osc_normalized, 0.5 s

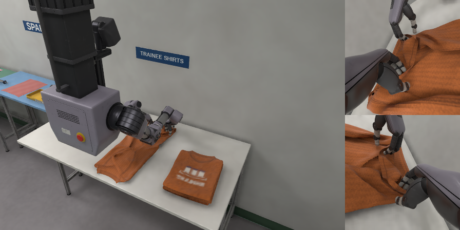R 642 -91 828, 0 -1 -100, 66 75 -1, 29, tips 15 25 124, 22 68 125, 5 68 125, -13 69 122, -33 70 110. L 617 87 823, 0 0 -100, -66 76 0, 31, tips 15 -23 124, 22 -69 125, 5 -70 125, -13 -70 122, -33 -71 109. Base. Camera -657 -765 1900, 76 38 -53, 46 -89 2

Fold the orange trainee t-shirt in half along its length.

[0.000, 0.000, 0.000, 0.000, 0.000, 0.000, 0.74, 0.001, 0.039, 0.000, -0.011, -0.058, 0.001, 0.000, -0.053, 0.001, 0.005, -0.053, 0.000, 0.010, -0.059, 0.000, 0.000, 0.000, 0.000, 0.000, 0.000, 0.000, 0.67, 0.001, -0.038, 0.000, -0.005, 0.052, 0.000, 0.000, 0.053, 0.000, 0.011, 0.060, 0.000, 0.011, 0.052, 0.000, 0.000, 0.000, 0.000]
